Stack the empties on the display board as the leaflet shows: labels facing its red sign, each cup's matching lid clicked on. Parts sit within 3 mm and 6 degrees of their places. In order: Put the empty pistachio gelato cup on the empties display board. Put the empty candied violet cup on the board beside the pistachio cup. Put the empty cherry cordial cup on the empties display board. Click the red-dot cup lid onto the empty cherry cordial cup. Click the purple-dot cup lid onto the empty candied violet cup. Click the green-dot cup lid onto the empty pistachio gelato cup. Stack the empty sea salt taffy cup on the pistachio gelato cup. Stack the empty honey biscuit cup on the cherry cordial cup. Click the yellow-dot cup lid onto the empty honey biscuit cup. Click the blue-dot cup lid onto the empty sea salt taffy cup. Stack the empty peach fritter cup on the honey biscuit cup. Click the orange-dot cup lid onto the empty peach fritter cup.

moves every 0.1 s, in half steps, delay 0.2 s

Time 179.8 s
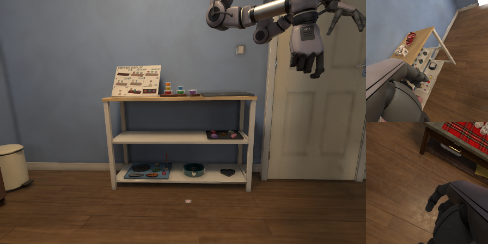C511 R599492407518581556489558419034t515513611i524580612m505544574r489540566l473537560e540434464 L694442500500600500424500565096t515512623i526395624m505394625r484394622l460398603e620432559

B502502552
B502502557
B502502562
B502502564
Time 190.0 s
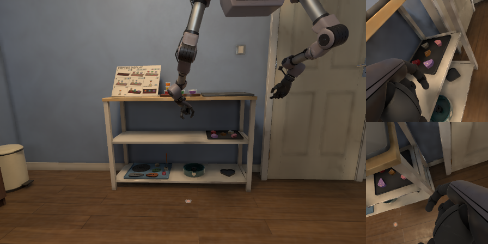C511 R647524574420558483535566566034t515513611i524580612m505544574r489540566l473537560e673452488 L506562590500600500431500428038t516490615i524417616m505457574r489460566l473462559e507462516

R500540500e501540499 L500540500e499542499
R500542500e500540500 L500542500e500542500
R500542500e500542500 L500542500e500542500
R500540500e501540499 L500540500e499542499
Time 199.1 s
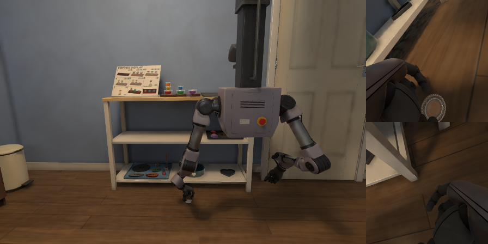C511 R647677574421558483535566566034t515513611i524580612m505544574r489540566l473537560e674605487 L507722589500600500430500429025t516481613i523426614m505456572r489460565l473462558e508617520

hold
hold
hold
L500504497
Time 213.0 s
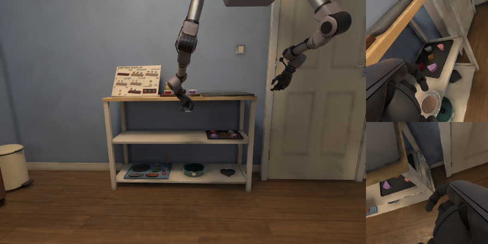C511 R647509574420558483535566566034t515513611i524580612m505544574r489540566l473537560e674438487 L506549589500600500431499428027t517481609i523425610m505455562r488457556l472460551e507449515

hold
R495486512502500504500 L504476504502502494500
R486472525505498510500 L510450509505502488500
R478458540507496514500 L516424515507502483500
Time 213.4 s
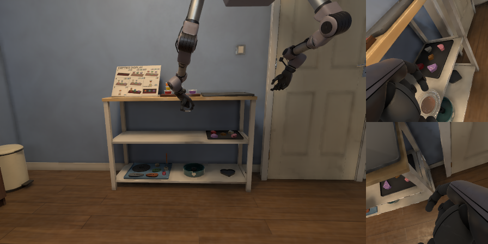C511 R647509574421558483535566566034t515513611i524580612m505544574r489540566l473537560e674437487 L506549589500600500431499428026t515481609i523425610m505455562r488457556l472460551e507449515

R475452547509494516500 L521408519510504480500
R473450551511494518500 L525402523511504478500
R472450553510494519500 L530402527511504475500
R469450556510494519500 L534402528511504472500
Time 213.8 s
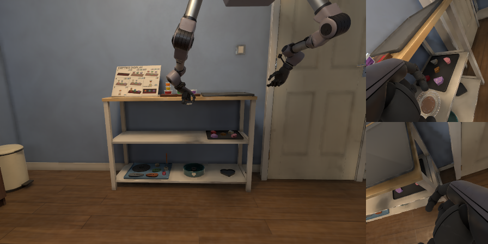C511 R642501582416551484527566570034t515513611i524580612m505544574r489540566l473537560e676438492 L510534592510599505430511430026t515481609i523425610m505455562r488457556l472460551e501446508

R468452557511494521500 L536404532514504472500
R468456557511494521500 L537408533514504472500
R468458557510494519500 L542412537514506472500
R465458560511494521500 L546414541514506469500
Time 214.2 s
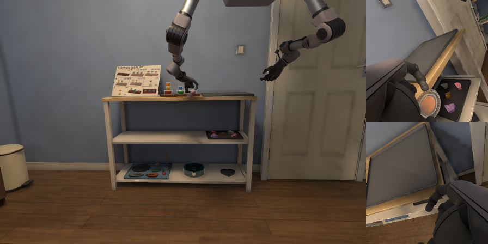C511 R635490593410540483514563576034t515513611i524580612m505544574r489540566l473537560e677441500 L518513598528595513432530433026t515481609i523425610m505455562r488457556l472460551e493441505

R464462562511494521500 L549418544514504469500
R464466562511494521500 L552424544515504471500
R464468562510496519500 L555430546515504471500
R463468563511496521500 L560434550514506469500
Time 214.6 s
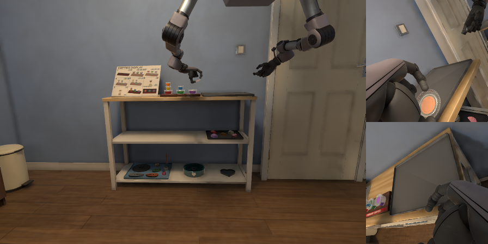C511 R629482604406529482503559581034t515513611i524580612m505544574r489540566l473537560e674445512 L527497606545587520437547439026t515481609i523425610m505455562r488457556l472460551e489440508

R460472563511494521500 L564438554514506469500
R460474566512494519500 L567444557515504471500
R460476566512494519500 L569450558515504471500
R459480565511494521500 L572460561514506469500
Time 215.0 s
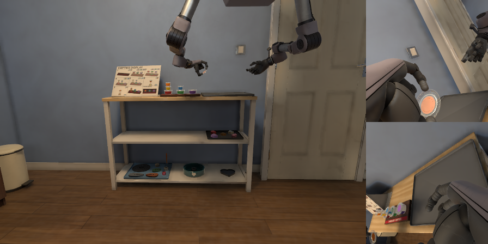C511 R619474619403515479489550586034t515513611i524580612m505544574r489540566l473537560e667449525 L542480618565571527448568448026t515481609i523425610m505455562r488457556l472460551e495444516

R457482566511494521500 L575464563515506471500
R457486566510494519500 L575470563514504472500
R457490566510494519500 L576476562514504472500
R456492568511496518500 L578482566513504474500
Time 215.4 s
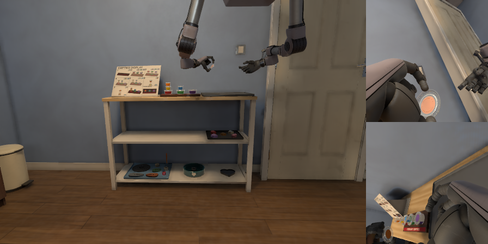C511 R610469634403502475478540589034t515513611i524580612m505544574r489540566l473537560e659449542 L558469631580551532463583458026t515481609i523425610m505455562r488457556l472460551e509449530

R456492568511496518500 L579488567513504474500
R460496561509496516500 L573492562511504478500
R465498552508496515500 L563496553509504481500
R471502539506496511500 L546500538508502485500
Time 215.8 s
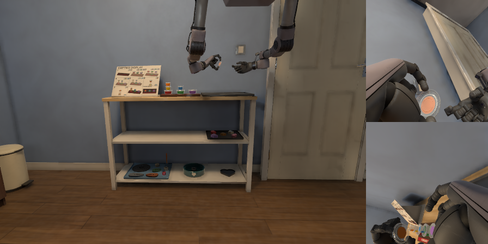C511 R601467648405489471469529590034t515513611i524580612m505544574r489540566l473537560e651444561 L575465645589530533480593468026t515481609i523425610m505455562r488457556l472460551e523448549

R480502528505498507500 L531502528505502491500
R491502513 L515504513
L504502504500500500500t504486496
L500502497
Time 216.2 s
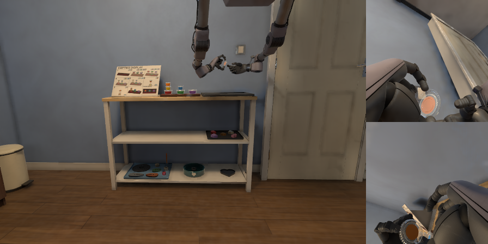C511 R595466657407482467464521591034t515513611i524580612m505544574r489540566l473537560e647433578 L586464654593518533491596474026t515481609i523425610m505455562r488457556l472460551e530440566

hold
R497498500
R487496497499500501500
R477494493
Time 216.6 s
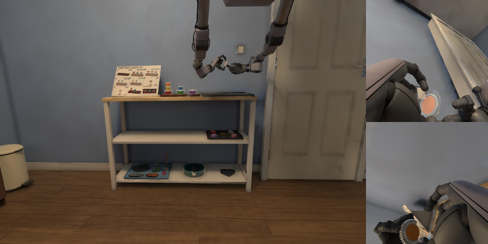C511 R594466657407482467464521591034t515513611i524580612m505544574r489540566l473537560e647433578 L587464655593518533491596474027t516481609i523425610m505455562r488457556l472460551e530440567

R474494490499500501500
R477494490
R483496493
R489498498
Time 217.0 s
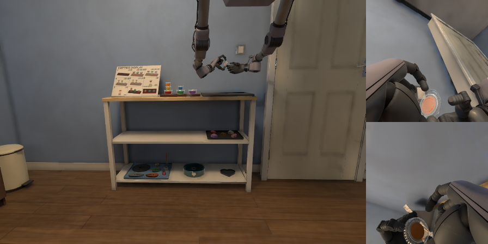C511 R590465656407481467464521591034t515513611i524580612m505544574r489540566l473537560e645435575 L587464655593518533491596474027t516481609i523425610m505455562r488457556l472460551e530440567

hold
hold
hold
R497498497
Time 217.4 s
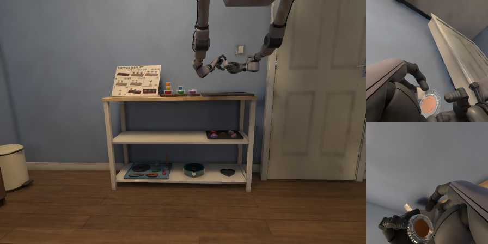C511 R588464655407481467464521591034t515513611i524580612m505544574r489540566l473537560e643437574 L587464655593518533491596474027t516481609i523425610m505455562r488457556l472460551e530440567

R496496496
R493496496
R493498496
R493500496
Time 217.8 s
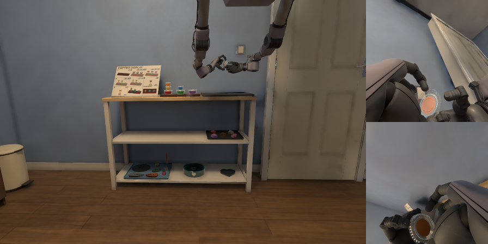C511 R587464655407481467464521591034t515513611i524580612m505544574r489540566l473537560e643437573 L587464655593518533491596474027t516481609i523425610m505455562r488457556l472460551e530440567

R494500498
hold
Lt501486496i499513496
hold
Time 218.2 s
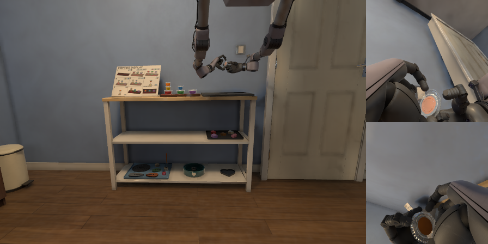C511 R586464654407481467464521591034t515513611i524580612m505544574r489540566l473537560e642438572 L587464655593518533491596474027t516481609i523425610m505455562r488457556l472460551e530440567

hold
Rt500504497i500496497
Rt500505497i500495497
Rt500505498i500495498
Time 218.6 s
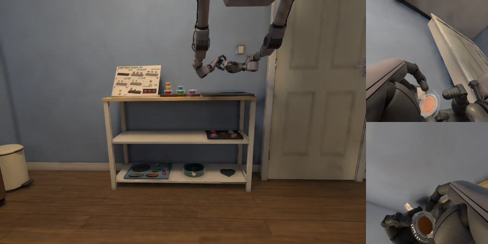C511 R586464654407481467464521591033t515513611i524579612m505544574r489540566l473537560e642438572 L587464655593518533491596474026t515481609i523425610m505455562r488457556l472460551e530440567

Rt500504500i500501500
Rt500506500
hold
Rt500504499i499494498
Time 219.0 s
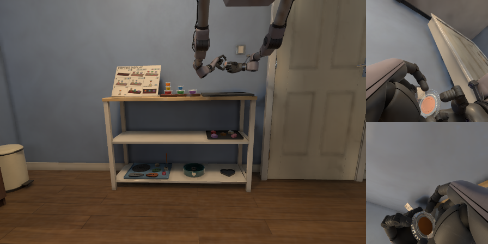C511 R586464654407481467464521591026t515519609i524576610m505544574r489540566l473537560e642438572 L587464655593518533491596474026t515481609i523425610m505455562r488457556l472460551e530440567

Rm500500498r500500498l500500498
Rt501504498m500500497r500500497
Rt501506498i500494498m500500497l500500498
Ri500493498m500500498r500501498l500501498
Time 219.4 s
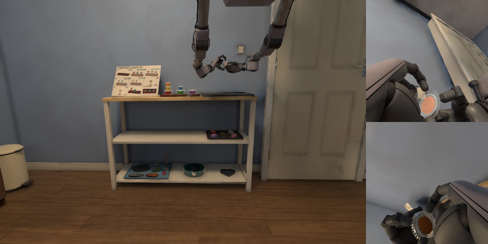C511 R586464654407481467464521591025t515520609i524575609m505544573r489540565l473537559e642438572 L587464655593518533491596474026t515481609i523425610m505455562r488457556l472460551e530440567

Rt501508498m500500498r500501498
hold
Rt501509498i499491498m500500498l500500499
hold
Rt501510497i499490497r500500499l500500499 Lt502493498i499507498
Rt501511497i499489496m500500499 Lt499500500i500501500
Lt500501500i500499500
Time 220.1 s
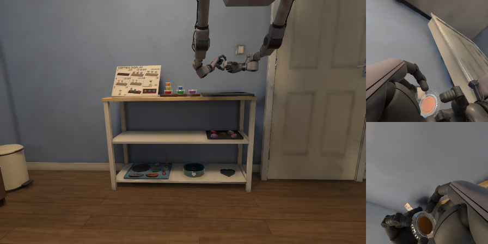C511 R586464654407481467464521591024t515520608i523575610m505544569r489541562l473538556e642438572 L587464655593518533491596474026t515481609i523425610m505455562r488457556l472460551e530440567

Rt501513497i499488496r500500499l500501499
Lt500502500i500498500
Rt502514496i499486495m500500499 Li500498500
Lt500505504i500495505m500500501
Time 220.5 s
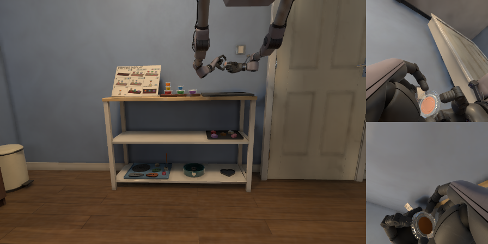C511 R586464654407481467464521591024t515520608i523575610m505544568r488541561l473538555e642438572 L587464655593518533491596474027t514482609i524424610m505455562r488457556l472460551e530440567

Rt502516495i499485494r500501499l500500499 Lt500506504i500495505m500501505r500502504l500502504
Lt501505504m500502507r500503506l501503505
Rt502517495i499484494m500501499 Lm500502508r500503507l501502506
L499500499m500500506r500501506l500501504
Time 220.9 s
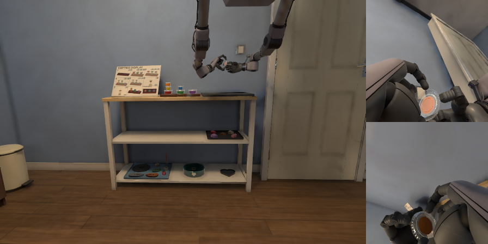C511 R586464654407481467464521591024t515520609i523575610m505544567r488541560l473539554e642438572 L587464655593518533491596474035t514486612i524419614m505456564r488458557l472460552e530440567

Rt502518494i499482493m500500499r500500499l500500499 L494500498i500501500m500499504l500500503
L487498497m500499503
Rt502520493i498481492m500500499r500500499 L478496491
L468494488r500500501
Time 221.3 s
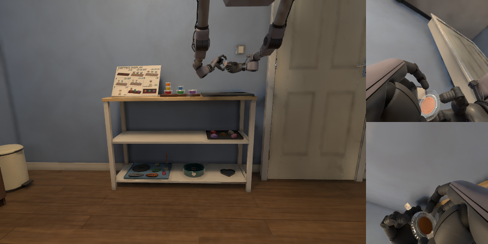C511 R586464654407481467464521591025t515520609i523575610m505544566r488542559l473539553e642438572 L586464655593518533491596474037t515489614i524418615m505457572r489460565l473462558e530440567

L458492484
Rt503521492i499479491m500500499r500500499l500501499 L465492488
L484496494
Rt503523492i498478490m500500499r500501499
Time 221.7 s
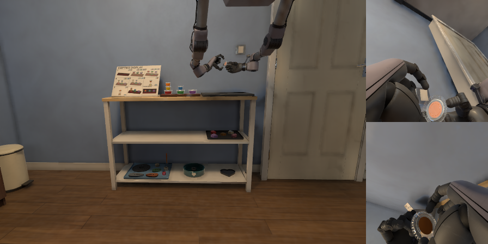C511 R586464654407481467464521591025t515520609i523575610m505544565r488542558l473539553e642438572 L580462652593518533490596474037t515489614i524419615m505456574r489460566l473462559e526443562

hold
Rt503524491i498477489m500500499r500501499
R501500501504498498500 L497500500499500501500
R504500501509496492500 L491498498496498507500
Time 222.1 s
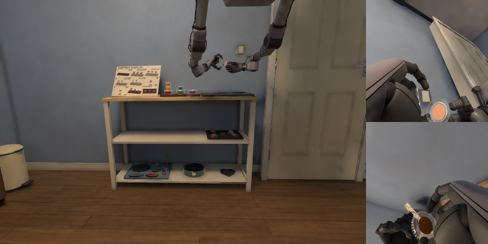C511 R586464654407481467464521591024t515521609i524576610m505544564r488543557l472540552e642438572 L578462651593518533491596474037t515489614i524419615m505456574r489460566l473462559e525443560

R509498502516492485500 L484496494492498515500
R511500502523488480500 L477494490490498520500
R514500505526486477500 L472494489487496523500
R517502505527486476500 L469494486489494525500
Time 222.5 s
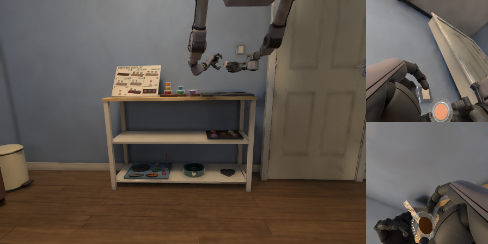C511 R586464654408489463462517591024t514521609i524576610m505544563r488543556l472540552e642437573 L576462651591524533485595471037t515489614i524419615m505456574r489460566l473462559e523445557

R520504502527486476500 L471496482489496525500
R523504501528486477500 L468498482487496523500
R524502503528486477500 L466498484487496523500
R526504504528484474500 L466500481489496525500
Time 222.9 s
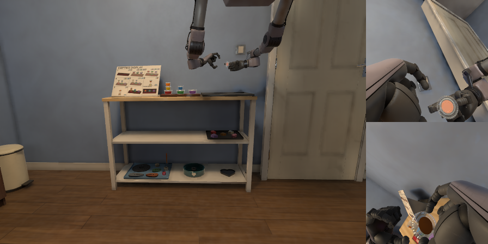C511 R590465654412512454455507589024t514521609i524576610m505544563r488543556l472540552e643434578 L569462648584543532470588462037t515489614i524419615m505456574r489460566l473462559e519448547

R526506504527484476500 L465502479489496525500
R527504503527486476500 L463502478489494525500
R527506500527486476500 L462504477487494523500
R530508500527486476500 L460506475487496523500
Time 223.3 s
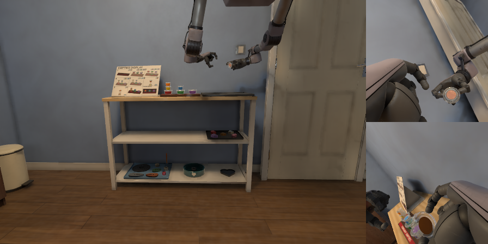C511 R596467655422538450446498584024t514521609i524576610m505544563r488543556l472540552e644431581 L561462644574560530456577454037t515489614i524419615m505456574r489460566l473462559e515449540

R530506502526486477500 L460506475489498525500
R531508504527486476500 L459508474487496526500
R533510499527484476500 L456510472487496526500
R533510499528484477500 L454512470487496523500
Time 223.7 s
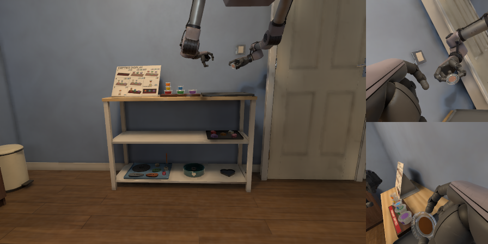C511 R603469655435560453437492577024t514521609i524576610m505544563r488543556l472540552e645431581 L552464638561575526445564446037t515489614i524419615m505456574r489460566l473462559e511449534

R533510499527486479500 L456514469487496523500
R535510499527486476500 L453514466489496525500
R537510501527486476500 L451514468489498525500
R536512502526486477500 L450516466487498523500
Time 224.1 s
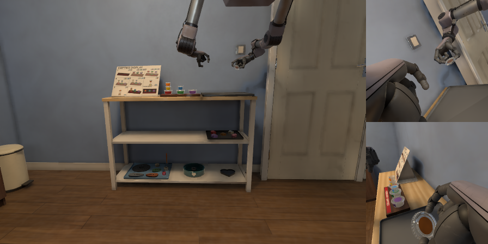C511 R611472656453579461427489567024t514521609i524576610m505544563r488543556l472540552e645432580 L542467632545587520437547438037t515489614i524419615m505456574r489460566l473462559e505448529

R537514501526486477500 L447518464487496523500
R538514499527486476500 L447520461489496525500
R540514498527486476500 L445520459487496526500
R538514499526486477500 L445522459487496523500
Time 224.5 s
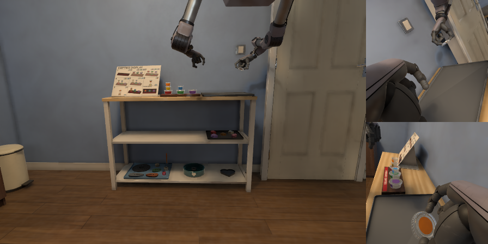C511 R620475657471592475418490557024t514521609i524576610m505544563r488543556l472540552e646434577 L530470624528595513432529433037t515489614i524419615m505456574r489460566l473462559e498446524

R538514499526486477500 L445522462487496523500
R535514499523488480500 L451520465490498520500
R530510500517490483500 L463516472491498516500
R521508500513492488500 L470512479494498513500
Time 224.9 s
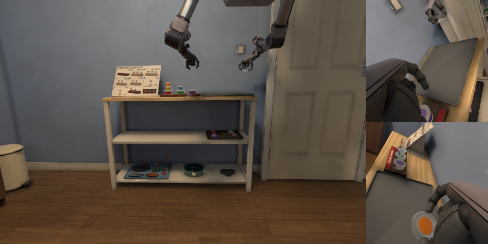C511 R629479657490599492412495546024t514521609i524576610m505544563r488543556l472540552e646437573 L517475615510599505430510429037t515489614i524419615m505456574r489460566l473462559e490442517

R513504501509496492500 L482508487
Rt505524491m500501499l500500499
L499500499499500501500
hold
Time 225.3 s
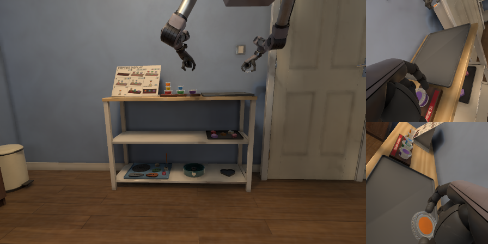C511 R634480657499600502409498541024t514521609i524576610m505544563r488543556l472540552e647439570 L510478610501600500430501428037t515489614i524419615m505456574r489460566l473462559e486439514

hold
B501502503
B503509512
L499500501 B506520525
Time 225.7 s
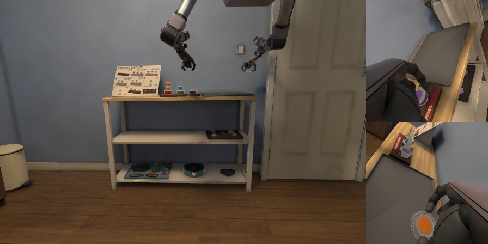C511 R634480657499600503409498541025t516521609i524575610m505545563r488543556l472540551e647439570 L510478610500600500430500428037t515489614i524419615m505456574r489460566l473462559e486440514

B508531539
B510540550
B512547560
B514553568
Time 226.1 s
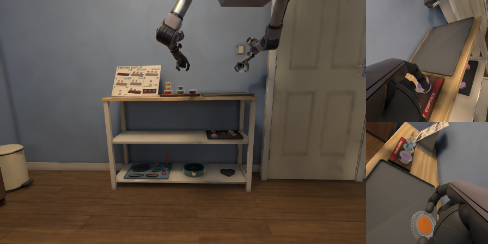C511 R622480661499600503407498536025t516521609i524575610m505545562r488543556l472540551e635439576 L500478607500600500434500425037t515489614i524419615m505456574r489460566l473462559e479440509

B514557572
B514559574
B514559574
B514557572
